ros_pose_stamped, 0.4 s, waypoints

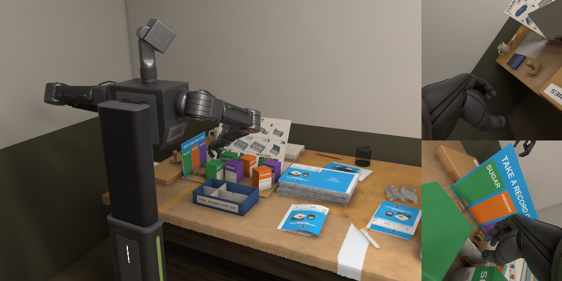R 563 24 901, 34 10 -93, -1 99 11, 15, tips 12 26 105, 20 53 105, 5 53 105, -9 34 56, -18 33 50. L 394 458 1042, 19 16 -97, -98 9 -18, 40, tips 13 -13 104, 20 -65 106, 5 -66 105, -9 -34 55, -18 -33 50. Base. Camera -1116 -993 1672, 80 50 -33, 52 -86 -3
right_pose: {position: {x: 0.5626, y: 0.0243, z: 0.9012}, orientation: {x: 0.004, y: 0.983, z: 0.054, w: 0.174}}
right_gripper: {position: 0.0145}
right_thumb: {thumb_x: 0.0122, thumb_y: 0.0258, thumb_z: 0.1047}
right_index: {index_x: 0.0199, index_y: 0.0532, index_z: 0.1053}
right_middle: {middle_x: 0.0053, middle_y: 0.0527, middle_z: 0.1049}
right_ring: {ring_x: -0.0085, ring_y: 0.0337, ring_z: 0.0555}
right_little: {little_x: -0.0181, little_y: 0.0330, little_z: 0.0501}
left_pose: {position: {x: 0.3939, y: 0.4581, z: 1.0422}, orientation: {x: -0.676, y: 0.726, z: -0.007, w: 0.124}}
left_gripper: {position: 0.0395}
left_thumb: {thumb_x: 0.0126, thumb_y: -0.0132, thumb_z: 0.1044}
left_index: {index_x: 0.0198, index_y: -0.0649, index_z: 0.1056}
left_middle: {middle_x: 0.0054, middle_y: -0.0657, middle_z: 0.1053}
left_ring: {ring_x: -0.0087, ring_y: -0.0341, ring_z: 0.0551}
left_little: {little_x: -0.0183, little_y: -0.0331, little_z: 0.0498}
base: {forward: 0.0000, left: 0.0000, turn_left: 0.000}

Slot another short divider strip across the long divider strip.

right_pose: {position: {x: 0.5649, y: 0.0257, z: 0.8558}, orientation: {x: 0.004, y: 0.984, z: 0.056, w: 0.171}}
right_gripper: {position: 0.0143}
right_index: {index_x: 0.0199, index_y: 0.0527, index_z: 0.1054}
right_middle: {middle_x: 0.0052, middle_y: 0.0525, middle_z: 0.1049}
right_ring: {ring_x: -0.0086, ring_y: 0.0338, ring_z: 0.0549}
right_little: {little_x: -0.0179, little_y: 0.0330, little_z: 0.0501}
left_pose: {position: {x: 0.3943, y: 0.4580, z: 1.0420}, orientation: {x: -0.676, y: 0.727, z: -0.007, w: 0.123}}
left_gripper: {position: 0.0397}
left_thumb: {thumb_x: 0.0128, thumb_y: -0.0137, thumb_z: 0.1043}
left_middle: {middle_x: 0.0054, middle_y: -0.0658, middle_z: 0.1053}
left_ring: {ring_x: -0.0087, ring_y: -0.0341, ring_z: 0.0544}
left_little: {little_x: -0.0179, little_y: -0.0332, little_z: 0.0493}
base: {forward: 0.0001, left: 0.0001, turn_left: 0.000}
